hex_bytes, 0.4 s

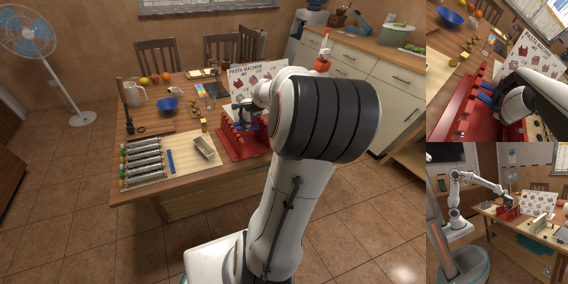R 164 574 668, 4 100 -1, -11 2 99, 15, tips 22 49 176, 34 85 177, 9 84 178, -15 61 79, -31 59 72. Base. Head -18 46. Camera 675, 0 72 70, 100 0 0

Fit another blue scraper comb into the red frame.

8037F18447F3808513FF8800800800800800800800800800800800800800800800800800800800800
